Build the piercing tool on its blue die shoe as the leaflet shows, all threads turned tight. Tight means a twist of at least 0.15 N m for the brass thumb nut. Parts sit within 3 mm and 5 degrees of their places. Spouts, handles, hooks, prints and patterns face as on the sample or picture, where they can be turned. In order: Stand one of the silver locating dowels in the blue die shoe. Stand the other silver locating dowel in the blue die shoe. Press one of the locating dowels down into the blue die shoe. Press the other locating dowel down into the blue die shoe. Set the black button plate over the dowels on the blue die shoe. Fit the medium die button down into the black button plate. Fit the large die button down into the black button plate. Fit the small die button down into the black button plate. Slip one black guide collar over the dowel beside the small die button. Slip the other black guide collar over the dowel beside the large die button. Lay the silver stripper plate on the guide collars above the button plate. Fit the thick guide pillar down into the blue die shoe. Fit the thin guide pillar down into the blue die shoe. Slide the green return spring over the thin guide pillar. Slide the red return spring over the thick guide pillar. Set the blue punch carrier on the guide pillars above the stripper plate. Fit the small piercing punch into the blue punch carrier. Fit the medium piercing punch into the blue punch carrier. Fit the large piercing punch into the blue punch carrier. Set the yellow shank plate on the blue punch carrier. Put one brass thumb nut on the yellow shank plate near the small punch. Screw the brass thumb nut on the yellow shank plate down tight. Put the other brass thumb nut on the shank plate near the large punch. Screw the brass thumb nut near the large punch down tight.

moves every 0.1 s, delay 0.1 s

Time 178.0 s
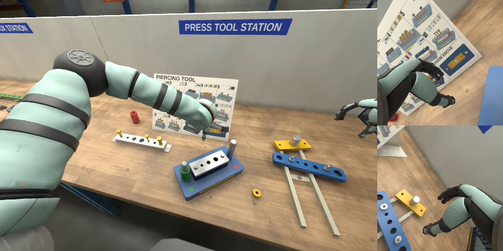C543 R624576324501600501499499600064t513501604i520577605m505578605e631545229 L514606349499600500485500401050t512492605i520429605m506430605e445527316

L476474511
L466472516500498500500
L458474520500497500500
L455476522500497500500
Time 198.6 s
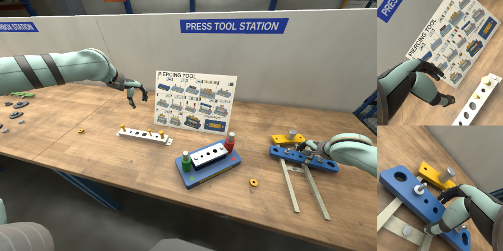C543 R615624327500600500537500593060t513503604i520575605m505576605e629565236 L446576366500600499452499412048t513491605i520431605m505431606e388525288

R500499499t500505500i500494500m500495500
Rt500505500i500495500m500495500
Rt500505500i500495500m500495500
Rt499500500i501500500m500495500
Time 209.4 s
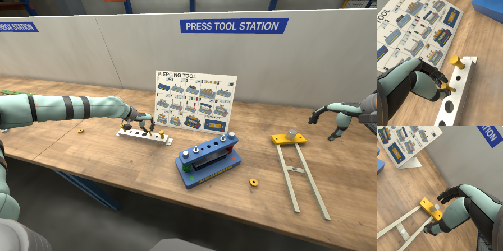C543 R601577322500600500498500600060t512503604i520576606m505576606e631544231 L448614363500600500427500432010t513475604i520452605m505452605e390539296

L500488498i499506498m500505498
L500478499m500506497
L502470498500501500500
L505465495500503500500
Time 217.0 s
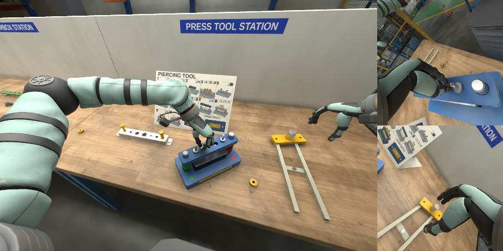C543 R601577322500600500498500600060t512503604i520576606m505576606e631545231 L509595322500600500411500546001t513468604i520453606m505455604e421539315

L498509500500500500500m500497502
L498506500
L498500500m500496503
L498494500t500501501
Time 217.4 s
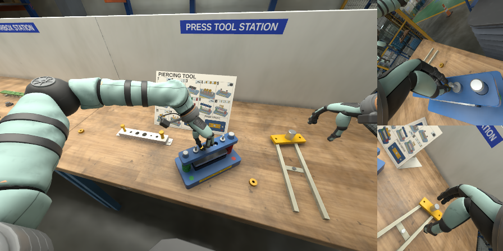C543 R601577322500600500498500600060t512503604i520576606m505576606e631545232 L509596323500600500411500546001t513468604i520453606m505455604e421540316

L499489500t500502501m501496503
L499487498t500501500m500498501
L499491497m500501499
L499496498t500499500
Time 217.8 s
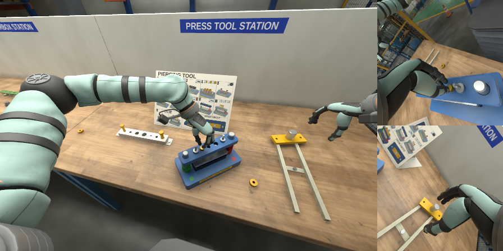C543 R601577322500600500498500600060t512503604i520576606m505576606e631545231 L509592322500600500411500546004t513469605i520453606m505451607e420538314

hold
Le501498500
hold
hold
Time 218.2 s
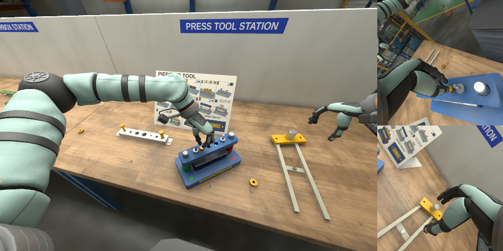C543 R601577322500600500498500600060t512503604i520576606m505576606e631545231 L509592322500600500411500546003t513468605i520453606m505452606e420537314

L495489501500499500500t500502500i500498500m500499500
L489481504500497500500t500508500i500492500m500493500
L477482510500493500500t500513500i500487500m500488500
L465485516500490500500i500488500m500488500
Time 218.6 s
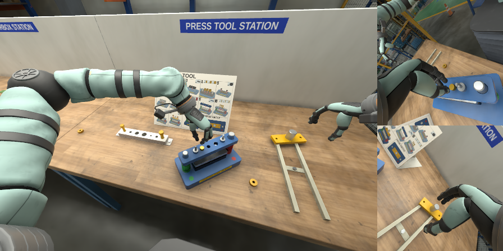C543 R601576321500600500498500600060t512503604i520576606m505576606e630545231 L505587324500600500409500542010t513472605i520449605m505449605e418535313

L458490520500487500500e469494483
L454494522500486500500m500497500e468496481
L453496523500486500500e471499481
L454498523500486501500e474499481
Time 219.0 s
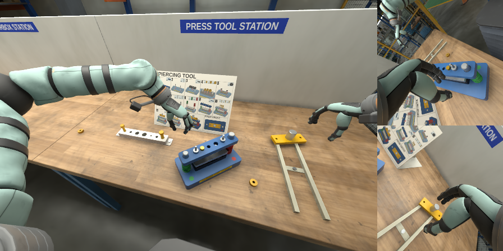C543 R601577322500600500498500600060t512503604i520576606m505576606e631545231 L487583333501600500403501523029t513481605i520439605m505439605e404533305

L455500522500486501500t500501500
L455500522501486500500
L454502522501486500500
L454503522500486501500
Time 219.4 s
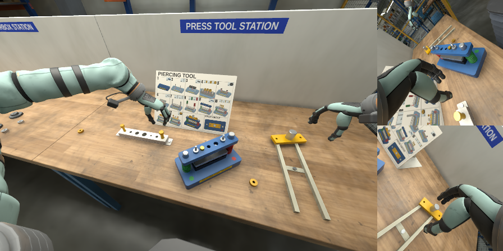C543 R601576322500600500498500600060t512503604i520576606m505576606e631545231 L464584345501600500400501499030t513482605i520439605m505439605e391533295

L454505523500486501500
L455506523500487501500
L455507522500487500500e493502492
L455509521501486500500e495500494
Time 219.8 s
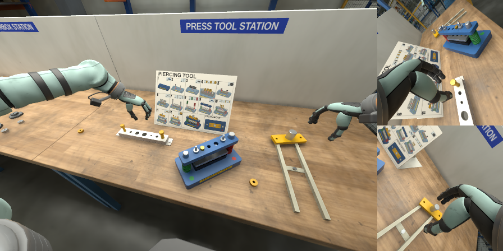C543 R601576322500600500498500600060t512503604i520576606m505576606e631545231 L446587355500600499402500480030t512482605i520439605m505439605e387535291

L456510521501486501500e496504496
L457512521501486501500e498508501
L458516521500487501500e501509505
L460518520500488500500
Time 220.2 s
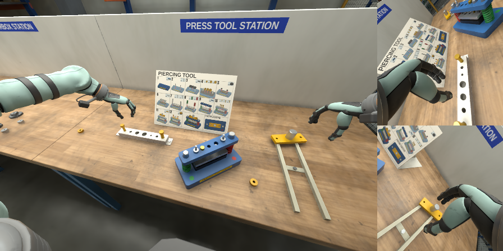C543 R601576322500600500498500600060t512503604i520576606m505576606e631545231 L424593366500600499409500458030t512482605i520439605m505439605e385537289

L466522517501489501500
Re499501502 L473524513501491501500e501519507
Re499501502 L484521508501495500500e501520506
L493516503500497500500e501517504
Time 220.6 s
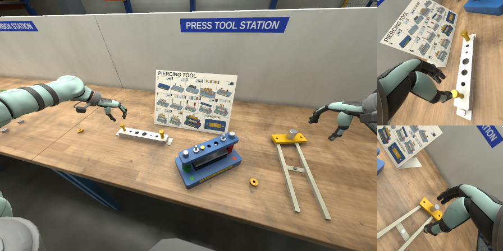C543 R601576321500600500498500600060t512503604i520576606m505576606e631544231 L412602371500600500415500447030t512482605i520439605m505439605e385541290

L498508500500499501500
hold
hold
hold
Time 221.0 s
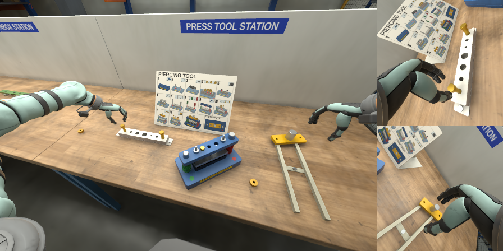C543 R601577322500600500498500600060t512503604i520576606m505576606e631545231 L411607373500600500416500446030t512482605i520439605m505439605e385546291

hold
hold
L501498499
L502498498
hold
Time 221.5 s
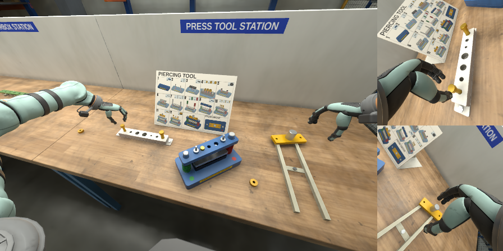C543 R601576322500600500498500600060t512503604i520576606m505576606e631545231 L411606373500600500416500446030t512482605i520439605m505439605e385546291

hold
hold
L500506500
L500514500e502513504
L501515500501500499500e501515503
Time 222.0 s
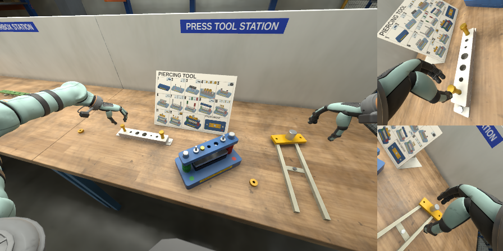C543 R601576322500600500498500600060t512503604i520576606m505576606e631545231 L411608373500600500416500446030t512482605i520439605m505439605e385547292

L500512500t500496500i500503500m500503500e501514503
L500507499t500493500i500505500m500506500e501510502
Li500505500e500507500
Lt500494500i500506500m500506500
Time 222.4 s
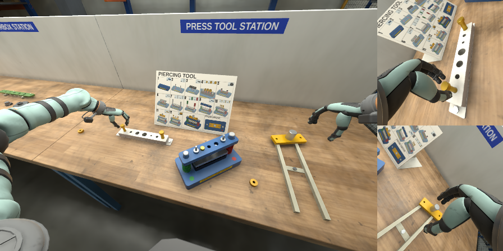C543 R601577322500600500498500600060t512503604i520576606m505576606e631545231 L411614373501600500416501446025t513479605i520441605m505442606e385552292

L500499499t500494500i500506500m500506500
Lt500494500i500506500m500506500
Lt500498499i500502499m500501499
Lt501493497i499503498m500502498
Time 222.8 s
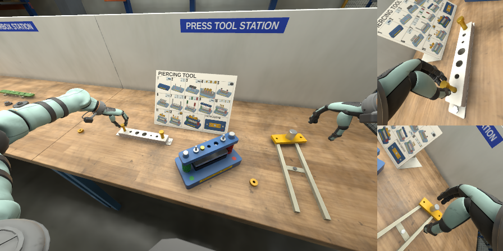C543 R601576322500600500498500600060t512503604i520576606m505576606e631544231 L411614373501600500416501446015t512475606i520447606m505448606e385553292

Lt501487495i499504498m500504497
Lt502485495i499506498m500506497
Lt501487496
L501496498
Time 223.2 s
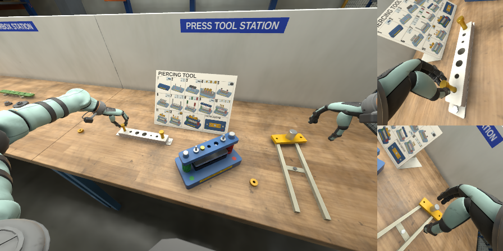C543 R601576322500600500498500600060t512503604i520576606m505576606e631544231 L411614373501600500416501446013t513473604i520447605m506448605e385553292

L501487498
L501477498t501490497m499505498
L503469497t501491498i499505499m499504499
L508464496500502500500
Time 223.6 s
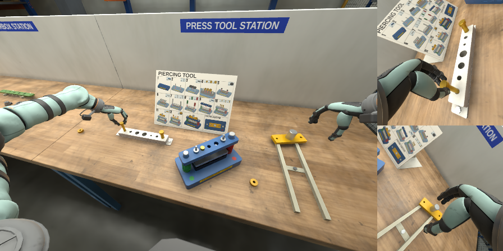C543 R601576321500600500498500600060t512503604i520576606m505576606e631544231 L412609373501600501416501446013t513473604i520447605m506448605e384551291

L519463491500506500500t501490498
L531464485500509500500t501488496i499506498m500505498
L539468481500511500500t501487496i499507498
L543473480500512499500
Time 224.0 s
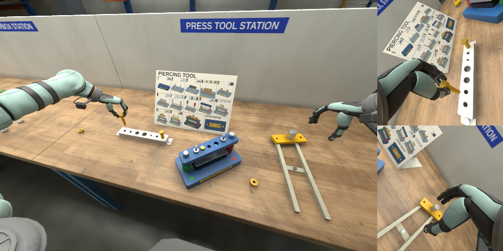C543 R601576321500600500498500600060t512503604i520576606m505576606e631544231 L420594369500600501412501453013t513473605i520447605m505448605e383544289

L545478479499513499500t501488496m500506498e506492505
L546481478499514499500e508492508
L547484478500514499500
L548486478500513499500
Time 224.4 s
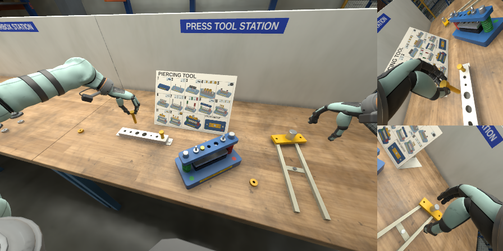C543 R601576322500600500498500600060t512503604i520576606m505576606e631545231 L442583359501600501404501473013t513473604i521447605m505448605e386540291

L548488478499514499500
L548489477499514499500
L548490477500514499500
L547491478500514499500
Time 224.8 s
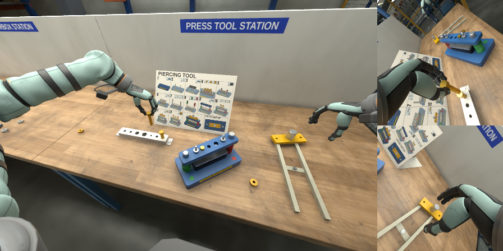C543 R601576322500600500498500600060t512503604i520576606m505576606e631544231 L463579350501600500400501494013t513473604i521447605m505448605e392540298

L547493478499514499500
L548494477499514499500e527500521
L548495477500514499500e530500521
L547497477500513499500e531504520
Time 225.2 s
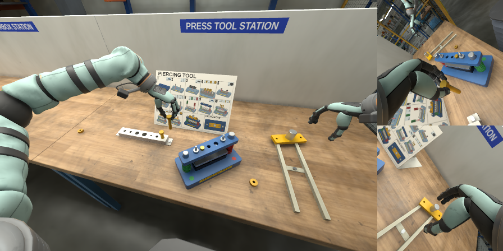C543 R601577322500600500498500600060t512503604i520576606m505576606e631545231 L485577340502600499401502516013t513473604i521447605m505448605e403541307

L548500477500513499500e535505520
L547501478500514499500e539505519
L542504480500513499500e538506516
L535508483499510499500e533507512
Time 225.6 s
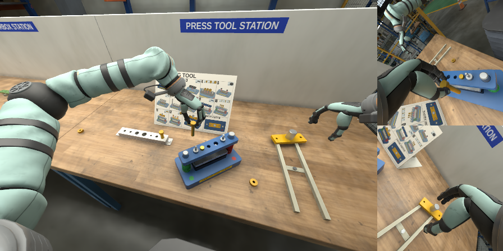C543 R601576321500600500498500600060t512503604i520576606m505576606e631544231 L504577331502600498406502534013t513473604i521447605m505448605e415542313

L524510488500507499500
L513510492500504499500
L504506496500502499500
hold
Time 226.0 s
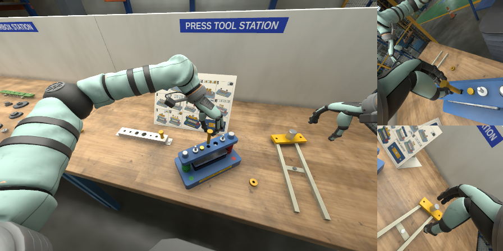C543 R601576321500600500498500600060t512503604i520576606m505576606e630544231 L515582326502600497411503545013t513473604i521447605m505448605e426544317

hold
hold
L499498499
hold
L498498499
